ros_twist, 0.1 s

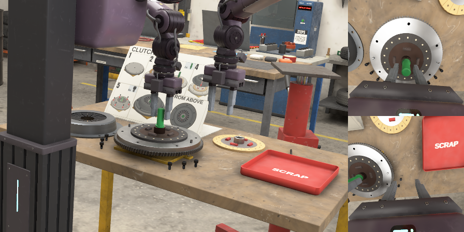R 334 -269 974, 0 0 -100, 0 -100 0, 50. L 331 -68 916, 0 0 -100, 0 -100 0, 40. Base. Camera -941 -891 1296, 83 50 -24, 54 -84 9

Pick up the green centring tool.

right_twist: {linear: {x: 0.000, y: 0.000, z: 0.000}, angular: {x: 0.00, y: 0.00, z: 0.00}}
right_gripper: {position: 0.050}
left_twist: {linear: {x: 0.000, y: 0.002, z: -0.010}, angular: {x: 0.00, y: 0.00, z: 0.00}}
left_gripper: {position: 0.000}
cmd_vel: {linear: {x: 0.000, y: 0.000}, angular: {z: 0.00}}
